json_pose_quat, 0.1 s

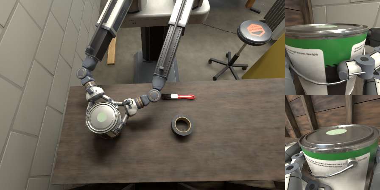R 720 -311 139, 87 48 -13, 47 -88 -9, 126, tips 0 -64 148, 12 89 138, -12 90 138. L 728 -291 117, 36 -92 -13, -93 -36 -5, 126, tips 0 67 148, 12 -88 139, -12 -85 141. Camera 975 -96 885, -42 -3 -91, 2 100 -5
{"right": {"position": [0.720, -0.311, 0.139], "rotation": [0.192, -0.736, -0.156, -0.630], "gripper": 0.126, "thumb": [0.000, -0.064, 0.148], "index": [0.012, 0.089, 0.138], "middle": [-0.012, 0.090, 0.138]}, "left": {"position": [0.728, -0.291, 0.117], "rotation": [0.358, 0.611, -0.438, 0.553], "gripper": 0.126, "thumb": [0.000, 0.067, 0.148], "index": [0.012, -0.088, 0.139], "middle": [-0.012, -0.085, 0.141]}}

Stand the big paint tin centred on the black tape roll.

{"right": {"position": [0.724, -0.296, 0.149], "rotation": [0.203, -0.729, -0.170, -0.631], "gripper": 0.122, "thumb": [0.000, -0.042, 0.152], "index": [0.012, 0.051, 0.152], "middle": [-0.012, 0.050, 0.152]}, "left": {"position": [0.719, -0.308, 0.128], "rotation": [0.360, 0.594, -0.457, 0.556], "gripper": 0.121, "thumb": [0.000, 0.043, 0.152], "index": [0.012, -0.049, 0.152], "middle": [-0.012, -0.049, 0.153]}}
